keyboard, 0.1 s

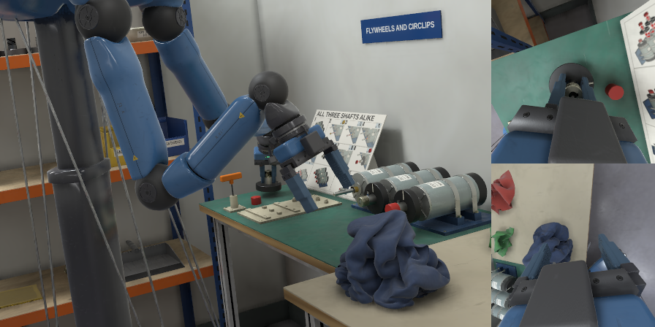R 123 301 1241, 41 90 -17, -76 23 -60, 94. L 26 500 2380, -6 92 38, 100 8 -3, 29. Camera 562, -2 18 98, 99 11 0

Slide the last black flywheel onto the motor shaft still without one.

L> d10 r5 s10 i2 e7 j4 x29
